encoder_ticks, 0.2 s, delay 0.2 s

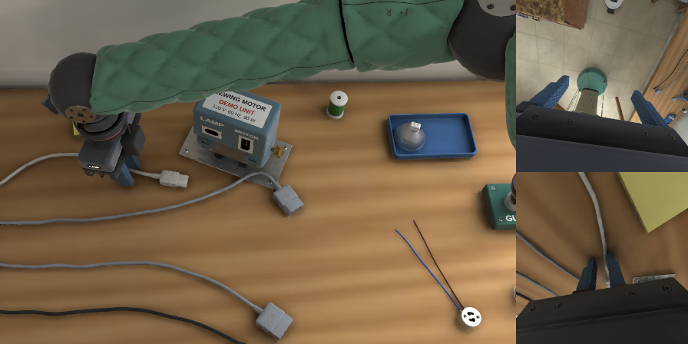R joints 98 81 -121 79 98 -77 13, 627 -832 14, -16 4 -99, -30 -96 1, 20. L joints 103 22 -65 102 109 -115 86, 641 -32 562, 0 0 -100, 0 -100 0, 110. Torso joints 719. Camera 524 -326 954, -9 -47 -88, -100 7 6
3164,2964,669,2942,3163,1177,2198,20,3221,2303,1304,3207,3292,736,3032,110,719

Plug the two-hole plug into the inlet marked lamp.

3174,2972,676,2950,3158,1148,2190,33,3221,2302,1303,3206,3291,736,3031,110,719
